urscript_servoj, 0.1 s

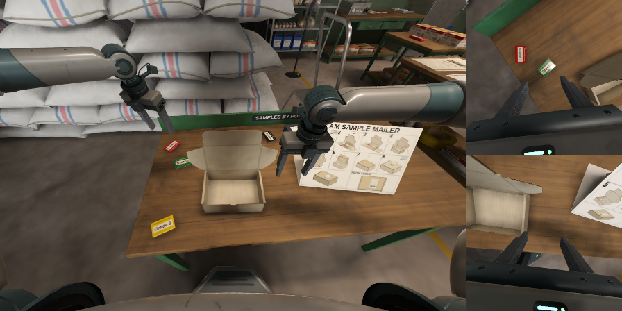R joints 98 47 -99 131 92 -84 82, 459 -201 213, 0 0 -100, 3 -100 0, 80. L joints 109 49 -110 102 97 -74 33, 642 288 255, 14 -7 -99, -32 -95 2, 80. Torso joints 751. Base. Head 0 49. Camera 134 0 673, 66 0 -75, 0 -100 0
servoj([1.7081, 0.8192, -1.7201, 2.2835, 1.6079, -1.4724, 1.4285]) # right
rq_move(96) # right
servoj([1.8973, 0.8513, -1.9195, 1.7770, 1.6954, -1.2891, 0.5681]) # left
rq_move(95) # left
set_torso([0.751])
set_base([0.000, 0.000, 0.0000])
set_head([0.0014, 0.8515])

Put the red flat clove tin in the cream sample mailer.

servoj([1.7083, 0.8193, -1.7199, 2.2829, 1.6088, -1.4727, 1.4279]) # right
servoj([1.7995, 0.8313, -1.9076, 1.6087, 1.6622, -1.2017, 0.3361]) # left
set_base([0.000, 0.000, 0.0002])
set_head([-0.0014, 0.8502])
